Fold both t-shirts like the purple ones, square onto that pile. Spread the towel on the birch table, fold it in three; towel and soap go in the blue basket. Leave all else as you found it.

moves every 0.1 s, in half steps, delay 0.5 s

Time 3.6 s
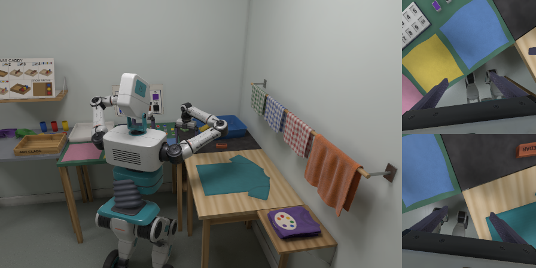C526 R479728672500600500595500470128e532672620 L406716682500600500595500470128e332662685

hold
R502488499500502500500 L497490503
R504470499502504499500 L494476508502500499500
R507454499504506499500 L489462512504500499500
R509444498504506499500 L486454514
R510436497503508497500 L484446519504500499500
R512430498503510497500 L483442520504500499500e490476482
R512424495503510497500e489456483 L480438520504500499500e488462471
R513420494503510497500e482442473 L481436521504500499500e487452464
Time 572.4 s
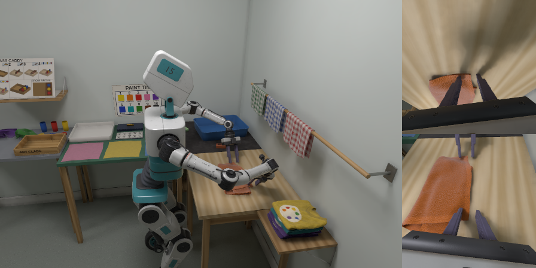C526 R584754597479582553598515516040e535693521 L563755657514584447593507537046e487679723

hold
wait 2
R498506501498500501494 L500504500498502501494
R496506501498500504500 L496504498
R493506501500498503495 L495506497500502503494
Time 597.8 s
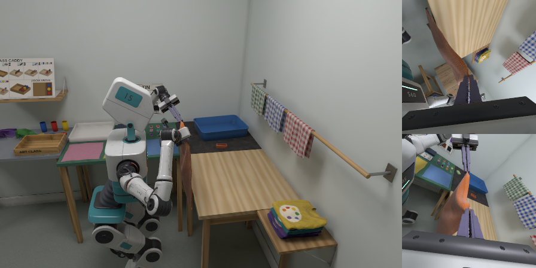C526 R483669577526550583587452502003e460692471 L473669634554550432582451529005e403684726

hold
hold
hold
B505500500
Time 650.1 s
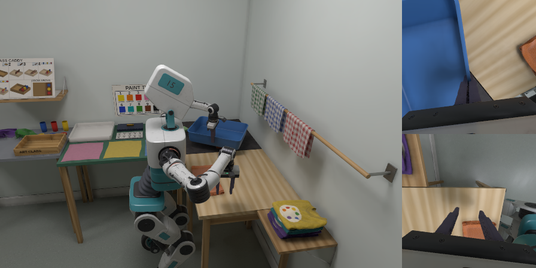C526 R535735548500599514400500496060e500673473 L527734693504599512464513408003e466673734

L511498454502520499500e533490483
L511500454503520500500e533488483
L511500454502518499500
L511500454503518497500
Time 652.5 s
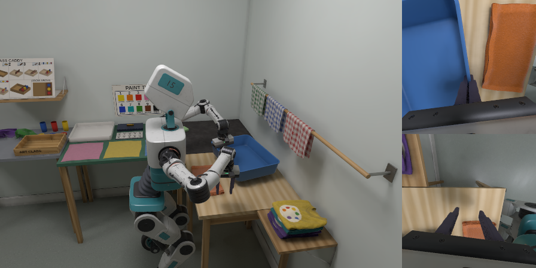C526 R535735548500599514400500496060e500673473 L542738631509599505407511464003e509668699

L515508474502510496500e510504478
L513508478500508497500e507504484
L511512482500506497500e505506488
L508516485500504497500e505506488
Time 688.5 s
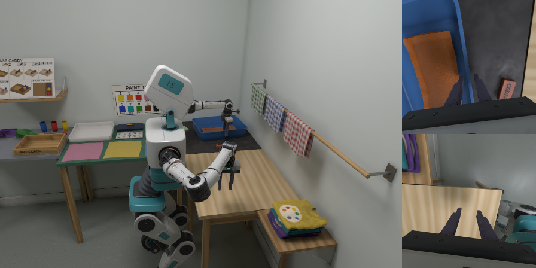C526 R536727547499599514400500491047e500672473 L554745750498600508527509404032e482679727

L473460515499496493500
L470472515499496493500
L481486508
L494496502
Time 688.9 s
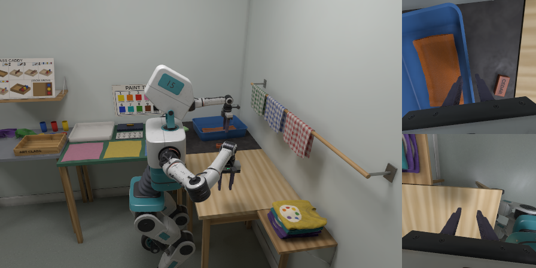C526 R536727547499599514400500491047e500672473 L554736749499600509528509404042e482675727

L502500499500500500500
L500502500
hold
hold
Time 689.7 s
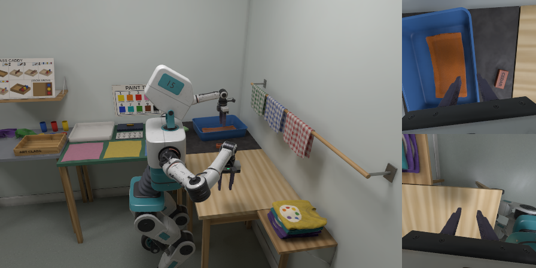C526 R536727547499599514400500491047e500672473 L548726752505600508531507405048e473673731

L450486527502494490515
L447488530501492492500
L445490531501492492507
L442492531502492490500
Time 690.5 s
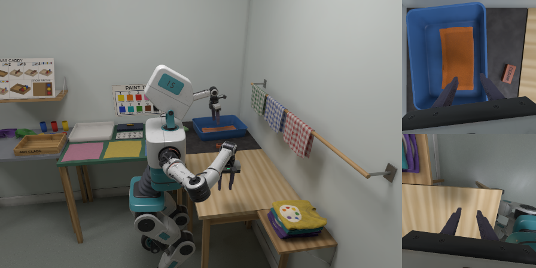C526 R536727547499599514400500491047e500672473 L534723760513599511538505408074e456676736

L441500529502492493503
L441502526502492493500
L438502526502494493504
L440504528503494495500e454528486
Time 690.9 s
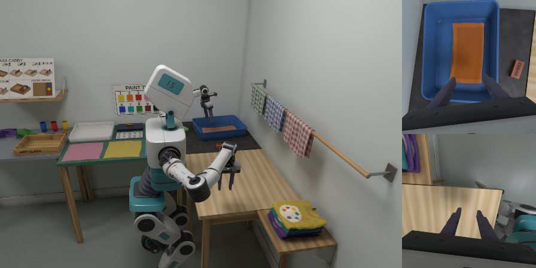C526 R536727547499599514400500491047e500672473 L521721767521597514544504410087e441681738

L440508528502494496503e459534485
L441510524500494494500e457528484
L441512524500494494503e459526483
L444512524502494496500
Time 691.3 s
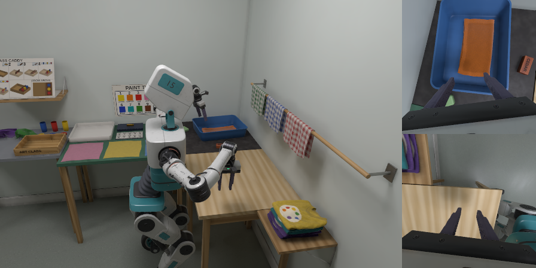C526 R536727547499599514400500491047e500672473 L508721774526595517549503413094e428686736

L449512523503494495503
L452514520503494495500
L456516519502496496500
L462518517502496496500
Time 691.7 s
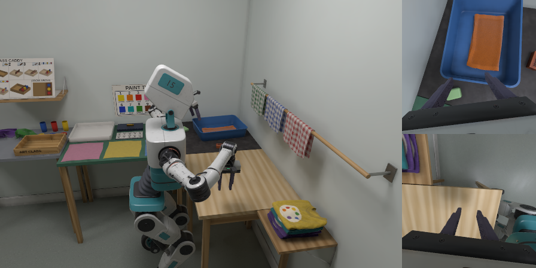C526 R536727547499599514400500491047e500672473 L494723779529594520553501415100e418693733

L466520516502496496500
L469524513502496499500
L472532513500496500500
L476536512e486516486
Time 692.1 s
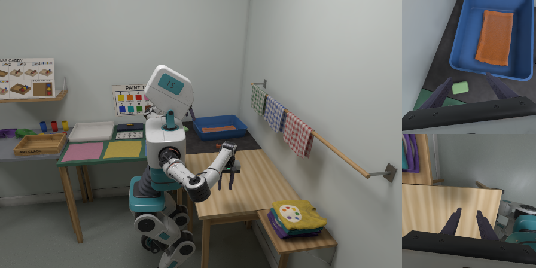C526 R535727547499599514400500491047e500672473 L483726784532592523556500417103e410698729

L478538511502498499500e488522486
L481538508
L485534507502498499500
L491520505
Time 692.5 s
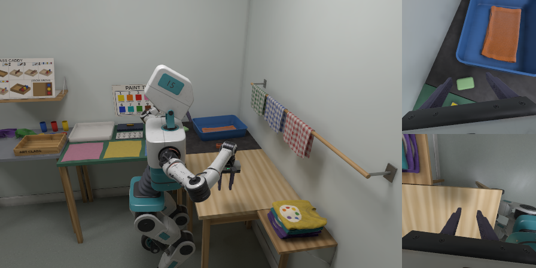C526 R536727547499599514400500491047e500672473 L476731788534591524559500419103e404701725

hold
hold
L500508500
L500518500
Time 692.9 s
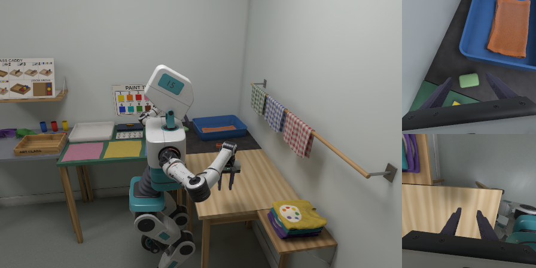C526 R535727547499599514400500491047e500672473 L471739790534591525560500420103e401705722

L500524500
L500526500
L500530500
L498532501500500500497
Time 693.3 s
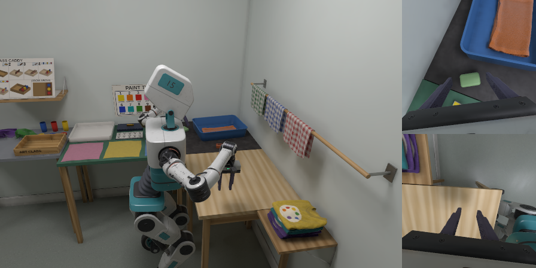C526 R536727547499599514400500491047e500672473 L470741791534590526560500420103e400706721

L498530501500500500497
L498528501
L499524498
L500518500e500508497
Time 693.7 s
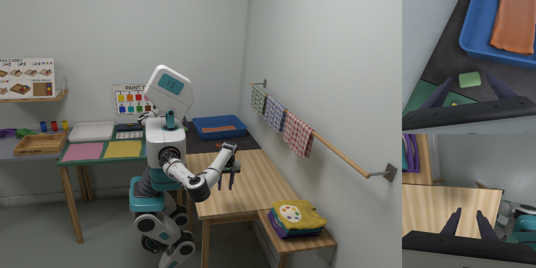C526 R536727547499599514400500491047e500672473 L470746791534591526560500420103e399707720

L500510500e503512497
Le502504499
hold
L500500500500500500496
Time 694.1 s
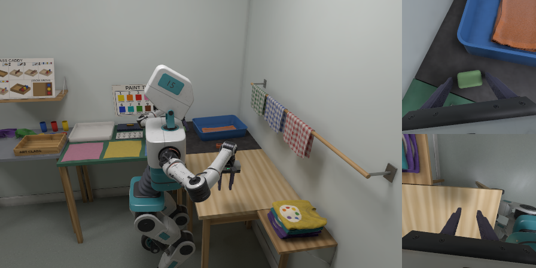C526 R536727547499599514400500491047e500672473 L470753791534591526560500420100e398708719

hold
hold
L500500500500500500496
hold
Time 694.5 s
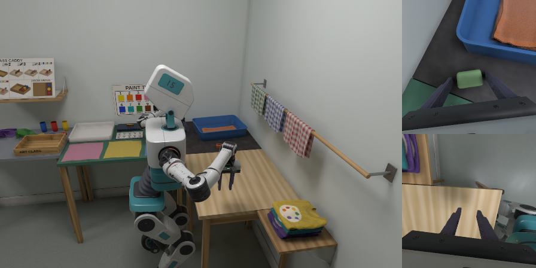C526 R536727547499599514400500491047e500672473 L470755791534590526560500420100e398709718

L500500500500500500496
hold
L500500500500500500496
hold
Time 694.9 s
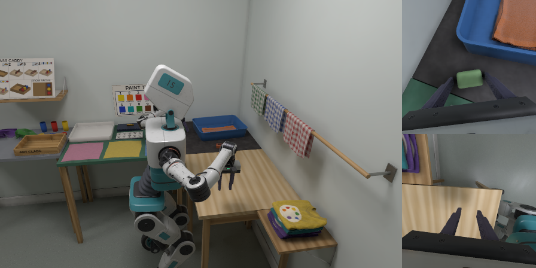C526 R535727547499599514400500491047e500672473 L470755791534590526560500420092e398709718

L500500500500500500496
hold
L500500500500500500496
hold
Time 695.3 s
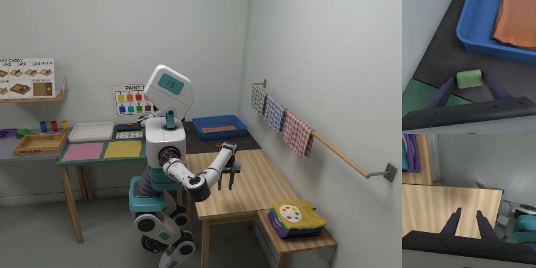C526 R536727547499599514400500491047e500672473 L470755791534590526560500420084e398709718

L500500500500500500496
hold
L500500500500500500496
hold
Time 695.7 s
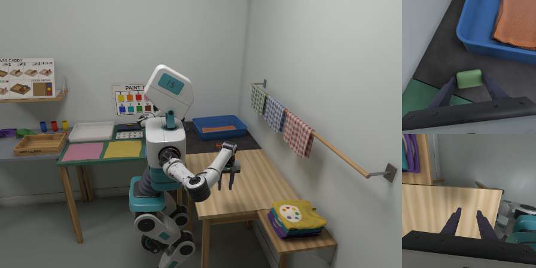C526 R536727547499599514400500491047e500672473 L470755791534590526560500420076e398709718

hold
L499482498500498500500
L497464500500496500500
L497456500500494500500
L499456498500494500500
L500456500500494500500
L501458502500490500500e512496511
L504460502500486500500
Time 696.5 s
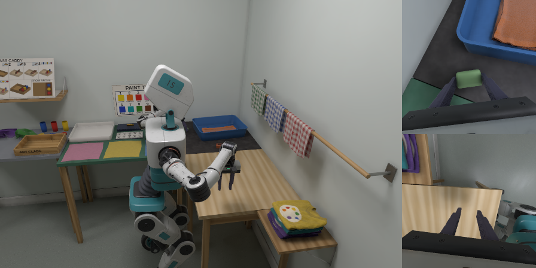C526 R536727547499599514400500491047e500672473 L470753791534590526561500421075e398709718

L508458503500484500500
L512458505500482500500
L518458506500480500500
L521462506500480500500
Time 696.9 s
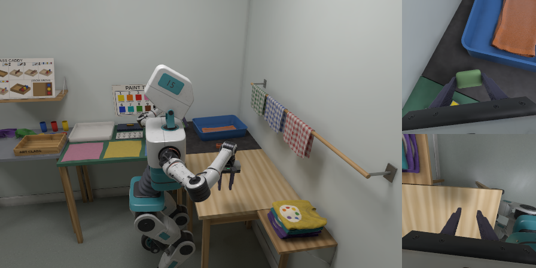C526 R536727547499599514400500491047e500672473 L470744791533590527564500423075e399706720

L524468506500478500500
L525478508500478500500
L526486506500478500500
L526492506500478500500
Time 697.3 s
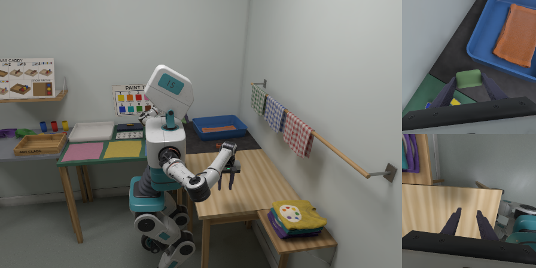C526 R536727547499599514400500491047e500672473 L471735791529590531573500432075e402704723

L528496508500478500500
L529498509500478500500
L531496508502478499500
L532496507502478499500
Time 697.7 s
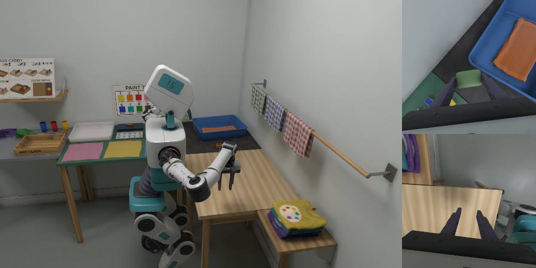C526 R536727547499599514400500491047e500672473 L476728793523591535583500445075e407699727

L533498508500478500500
L535498510500478500500
L536496509500478500500
L536496509502478499500
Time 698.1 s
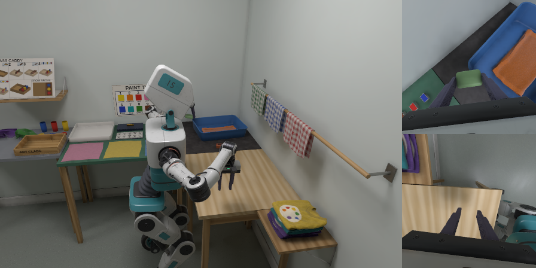C526 R536727547499599514400500491047e500672473 L483727794517591538592500460075e413695731

L536498509502478499500
L537500510500478500500
L537500510500480500500
L536502509500480500500
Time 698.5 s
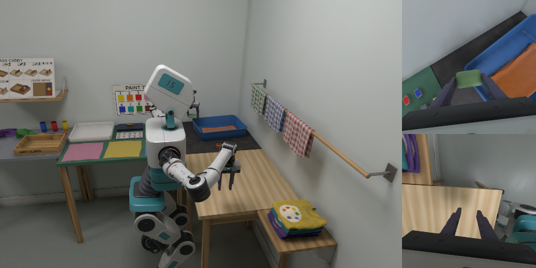C526 R536727547499599514400500491047e500672473 L490726796510591541597500477075e421690734

L536508509502482499500
L538516507502484499500
L536526509500484500500
L536532509500484500500
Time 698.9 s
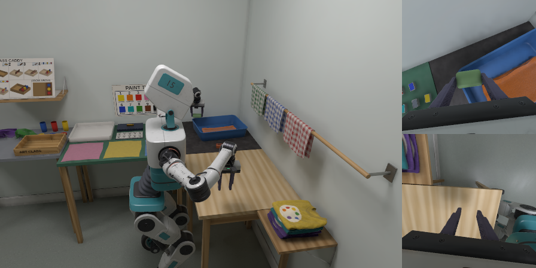C526 R535727547499599514400500491047e500672473 L498726798503591542600500494075e432685737

L536536509502486499500e550486497
L535536507502486499500e551488496
L533534508502488499500e553498494
L531536508500488500500
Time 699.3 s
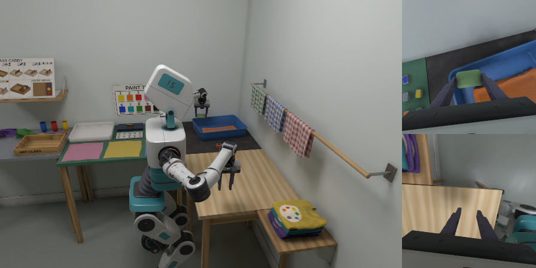C526 R536727547499599514400500491047e500672473 L506728800497591542600500508075e443681738

L526530506500490500500
L518516503502494499500
L506504500
hold
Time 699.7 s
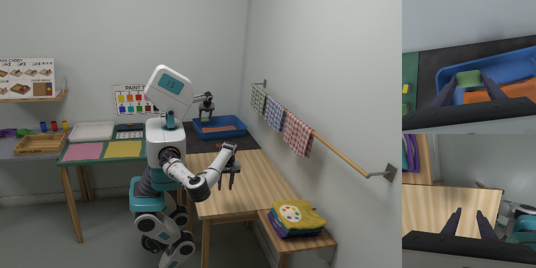C526 R535727547499599514400500491047e500672473 L514736802492591541598500520075e455679737

hold
L501508502
L501516502
L503522500
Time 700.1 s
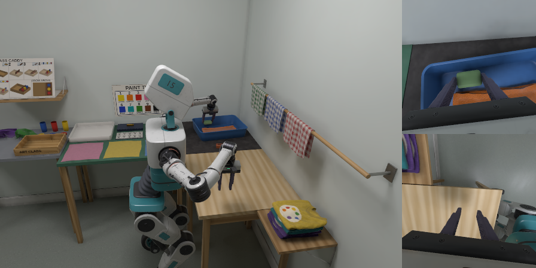C526 R536727547499599514400500491047e500672473 L520742803489591541596500527075e464680735

L502526499
L503528500
L503528500
L503524500
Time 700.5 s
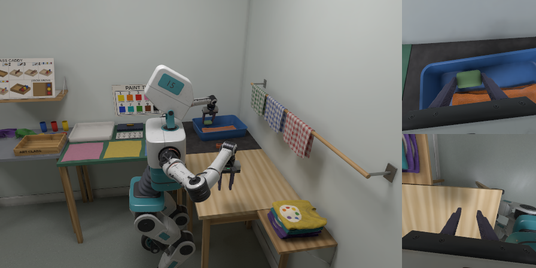C526 R536727547499599514400500491047e500672473 L520743803489590541596499527075e464680735

L503518500
L502512499
L502510499
L502510499497500500500
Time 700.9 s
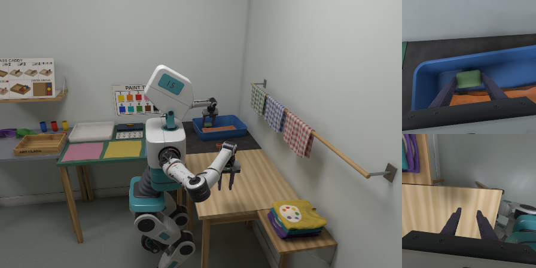C526 R536727547499599514400500491047e500672473 L520749804489590541596499527075e465682735

hold
hold
R501500502500500500540 L500506500497500500523
R501500502500500500540 L500502500497500500525
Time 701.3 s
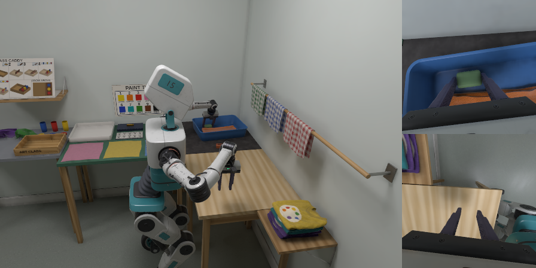C526 R535727547499599514400500491047e500672473 L521752804488590542596500527075e466683734

R501500502500500500540 L500500500
R500500500500500500540 L499496498
R500500500500500500540 L499482498
R500500500500500500540 L499468496
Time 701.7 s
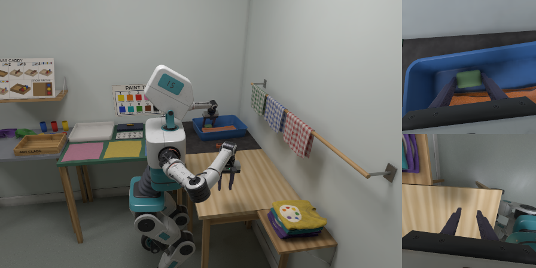C526 R535727547499599514400500491047e500672473 L521753804488590542596500528075e467684734

L502462493
L501458492
L502454490
L503454485500502500503
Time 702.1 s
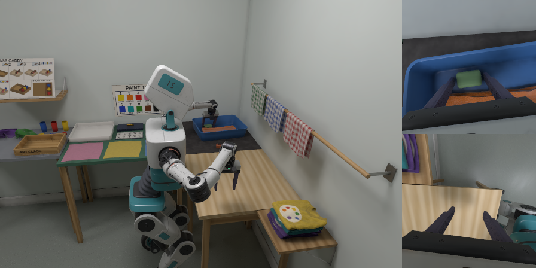C526 R536727547499599514400500491088e500672473 L521752804488591541596500528100e467683734

L502450480500504500500
L502446477500506500507e484480503
L501444470498506501500e482478500
L500446463497508500503
